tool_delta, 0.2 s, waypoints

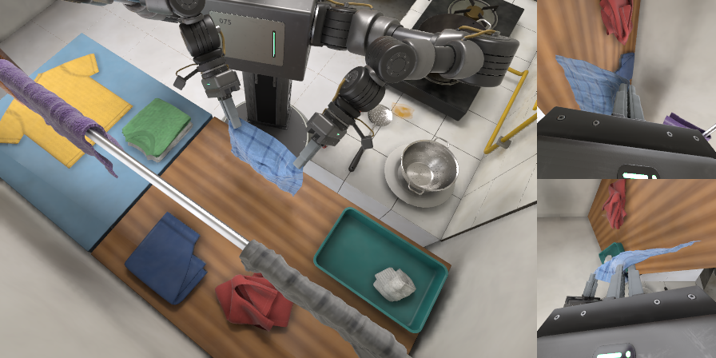R -90 682 429, 33 67 -66, -47 72 51, 8. L 68 684 320, -60 59 -54, -46 -81 -36, 2. Base. Camera 1751, -1 93 38, 100 1 0

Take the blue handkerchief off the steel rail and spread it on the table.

R501501501500500500497 L500499502500500500498 B500500500
